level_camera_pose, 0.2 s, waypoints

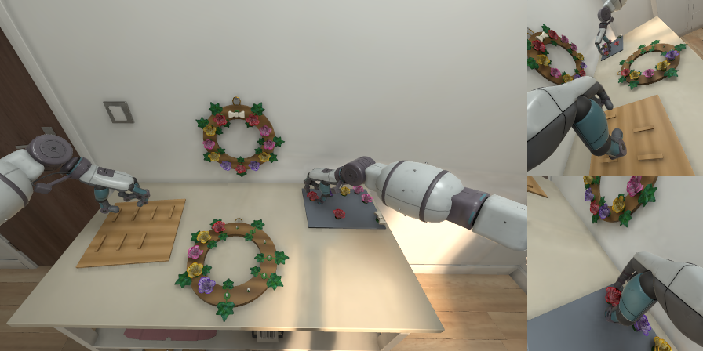R 210 631 674, -7 99 11, -57 -13 81, 30, tips 22 23 153, 22 93 155, 9 54 92. L -439 526 499, 0 100 0, -94 0 -35, 31, tips 24 -23 135, 24 -93 136, 8 -55 93. Base. Head 0 38. Camera 669, 0 62 79, 100 0 0
R553658418493599511443487581030t500500500i500500500m500500500 L390632375500600500406500465031t500500500i500500500m500500500 B500500500 E500500

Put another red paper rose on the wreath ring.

R553658418493599511443487581022t500504500i501495500 L390632375500600500406500465030
